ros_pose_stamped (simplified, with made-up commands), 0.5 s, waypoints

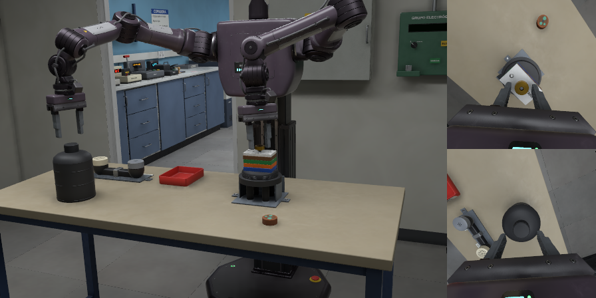R 584 -457 215, 1 0 -100, 94 -34 0, 65. L 423 119 170, 8 8 -99, 67 -74 0, 43. Base. Camera 1794 584 501, -90 -38 -23, -38 92 -3
right_pose: {position: {x: 0.5845, y: -0.4570, z: 0.2145}, orientation: {x: 0.818, y: 0.575, z: 0.003, w: 0.001}}
right_gripper: {position: 0.0654}
left_pose: {position: {x: 0.4235, y: 0.1190, z: 0.1705}, orientation: {x: -0.931, y: -0.361, z: -0.054, w: 0.021}}
left_gripper: {position: 0.0431}
base: {forward: 0.0000, left: 0.0000, turn_left: 0.000}

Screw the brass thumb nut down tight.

right_pose: {position: {x: 0.5844, y: -0.4568, z: 0.2140}, orientation: {x: 0.818, y: 0.575, z: 0.003, w: 0.001}}
left_pose: {position: {x: 0.4240, y: 0.1200, z: 0.1694}, orientation: {x: -0.700, y: -0.714, z: -0.005, w: 0.006}}
base: {forward: 0.0000, left: -0.0001, turn_left: 0.000}
